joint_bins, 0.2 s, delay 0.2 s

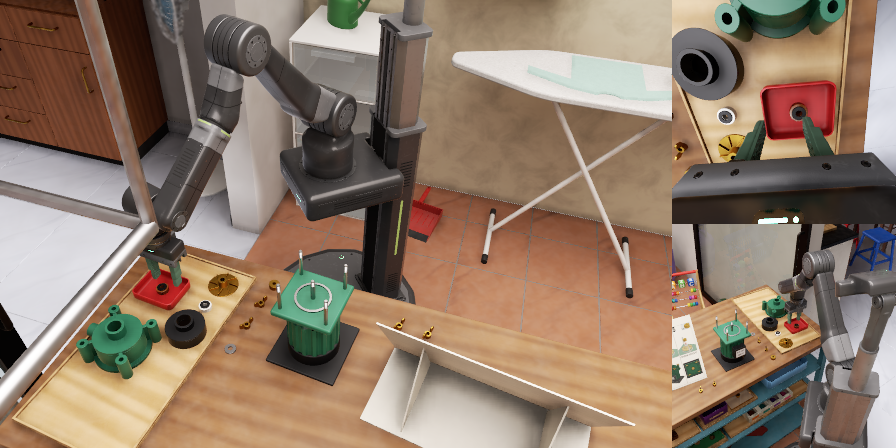R joints -33 53 76 0 51 -11, 569 256 72, 0 0 -100, 70 -71 0, 48. Torso joints 483. Base. Camera 552 1203 1037, -29 -68 -67, -92 38 2

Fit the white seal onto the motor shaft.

114 130 134 128 120 142 112 128 128 128 128
